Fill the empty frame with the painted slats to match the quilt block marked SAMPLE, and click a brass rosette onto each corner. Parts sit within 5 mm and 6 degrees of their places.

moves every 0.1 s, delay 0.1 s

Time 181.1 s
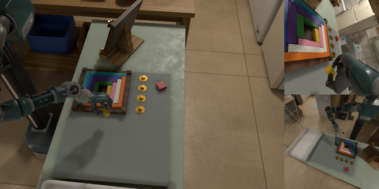C554 R457766423528590467575500566008t518530607i518562608m506544563r490542556l478542551e367692374

R490500532501480501500
R490499532501480501500
R489500532501480502500
R490499532500480501500
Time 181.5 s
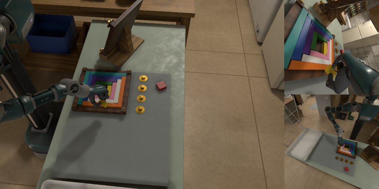C554 R453766436535591477554500584008t518530607i518562608m506544563r490542556l478542551e370691374

R490501532500480501500
R490504530500480502500e518495504
R492506528501481502500
R493506524501483501500
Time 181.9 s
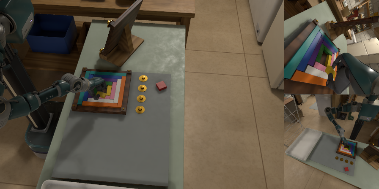C554 R450767449538592487529501596008t518530607i518562608m506544563r490542556l478542551e378690376

R494506520500485501500
R495504514500488501500t499507496i502491495r500501499
R497503508500492501500
hold
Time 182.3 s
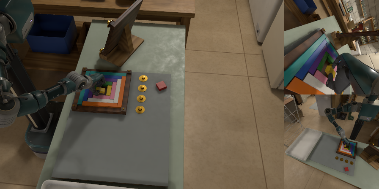C554 R448769456538592495510501600008t518530607i518562608m506544563r490543556l478542551e383690378

hold
R499499501
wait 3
R499500501
hold
hold
R500505501500501501500
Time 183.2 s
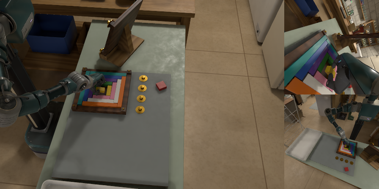C554 R448770456538592496508501600008t517530607i518562608m506544563r490543556l478542550e383690378

R502510501500502502500
R503509501
R503505502
R500506500500500492500
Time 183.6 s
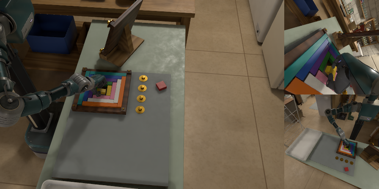C554 R450773456536593495510501599008t517530607i518562608m506544563r490543556l478542550e384692379

R496509500499500486500
R494508498499500488500
R496504498
hold
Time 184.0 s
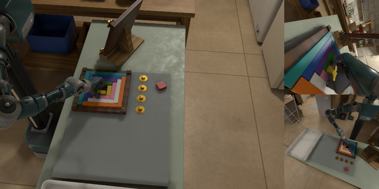C554 R449776455548587495510501599008t517530607i518562608m506544563r490543556l478542550e380695378

hold
hold
hold
Rt500504498i501495498
Rt501500500i500499500
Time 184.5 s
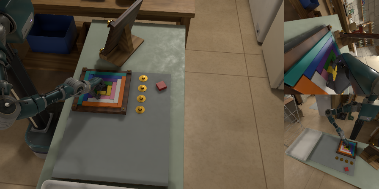C554 R449776454548587495510501599008t517530607i518562608m506544563r490543556l478542550e380695378

R499500502t500499500i500501500
Rt500498500i500502500
Rt500497501i500503500
Rt500496501i500503500
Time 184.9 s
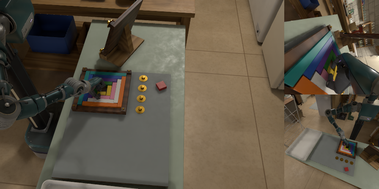C554 R449776455548587495510501599011t517529607i518564608m506544563r490543556l478542550e380695378

Rt500496501
Rt500496500
hold
hold
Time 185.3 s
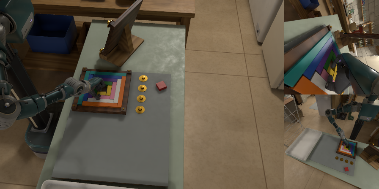C554 R449776455548587495510501599016t517525607i518566608m506544563r490543556l478542550e380695378

R499501502
hold
hold
Rt500501500
hold
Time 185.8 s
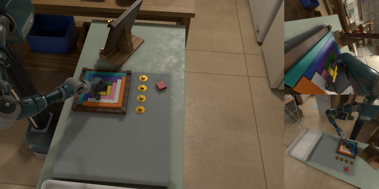C554 R449776455548587495510501599016t517524606i518566608m506544563r490543556l478542550e380695378

R499499501t500498500i499505499m500500502r500499502l500499501
R499493501t499492500i498510499m500499506r500498504l500499503
R502487502500501500500t498489501i498511500m500500506l501498506
R513484505501506502500t500493501i499507500m500500506r500499506l501499504
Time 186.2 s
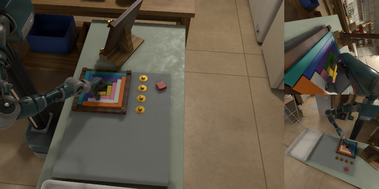C554 R449774455548587494510501599026t516518606i517575608m506544568r490541559l478541554e379694377

R527486508501511505500m500500505
R539490511501515507500t501500500m500500504r500500504l500500502
R546493512502517508500m500500503r500500502e536505518
R549496512502518508500r500500502
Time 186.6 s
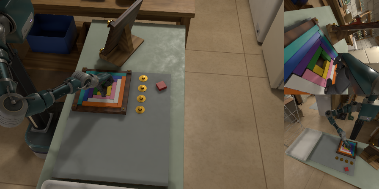C554 R463770458538592488529500596030t516515607i516578608m506544573r490541564l478540557e390696382

R550497512503519508500r500500502l500500502
R549499512503519507500
R548499512504518506500
R548499511504517506500l501499501
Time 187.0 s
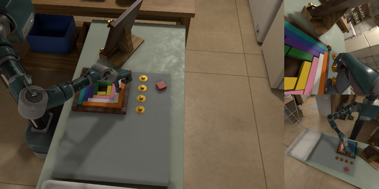C554 R483769462525596485552500585030t516516607i516578608m506544574r490541566l478540559e404699393

R549499511505518506500e532503532
R550498511505518506500
R549499511505518505500
R549500511506518505500
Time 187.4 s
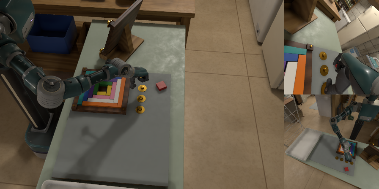C554 R503769466512599488572500570030t516516607i516578608m506544574r490541566l479539560e417701407

R548503510506518505500
R544509509506517504500
R538516508506516503500
R528519506505514502500
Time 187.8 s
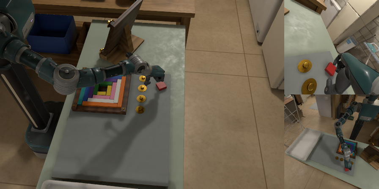C554 R521773470503600495586500551030t516516607i516578608m506544574r490541566l479539560e426704425

R520518504504511501500
R510511502502506500500
hold
R499499500
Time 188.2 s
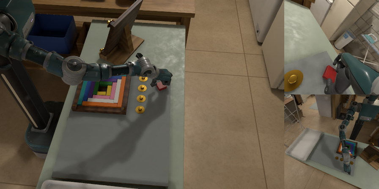C554 R526778471501600499591500542030t516516607i516578608m506544574r490541566l479539560e429707435

hold
hold
R499505500
R499510500
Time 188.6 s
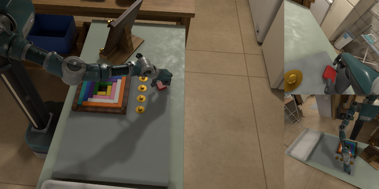C554 R526778470501600499591499542030t516516607i516578608m506544574r490541566l479539560e429708436

R498509501
R498503501
hold
R498499500
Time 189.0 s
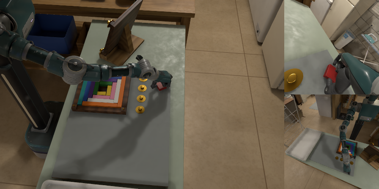C554 R526781470501600499591499542030t516516607i516578608m506544574r490541566l479539560e429709437

hold
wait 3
R497498501
hold
hold
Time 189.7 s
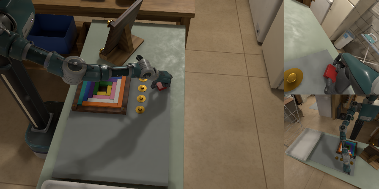C554 R526781470501600499591499542030t516516607i516578608m506544574r490541566l479539560e428709436

hold
R499500501t500503499i500497500
Rt500505499i500495500
R498500501i500495500
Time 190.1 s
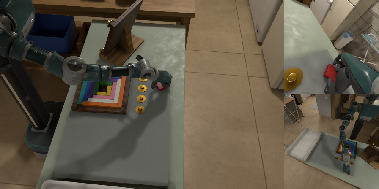C554 R526781470501600499591499542026t516518606i516575608m506544574r490541566l479539560e429709437

Rt501504500i501495500
Rt500501500i500498499
R498500501t500503500i501496499m500500498r500500498l500500499
Rt500503499m500500497r500500497l500500498
Rt500504499m500500497
Rm500500498r500500497l500501498
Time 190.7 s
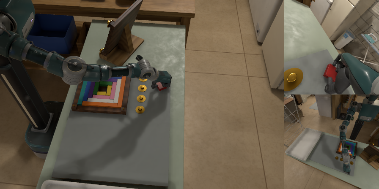C554 R526781470501600499591499542024t516520606i517573608m506544572r490540564l479539558e429709437

R498493501i500496499m500500498
R498480501t500504499i500495498l501501498
R492469500500502500500e499481475
R479467499501505499500t500506499i501493498m500500498r500501498l500500498
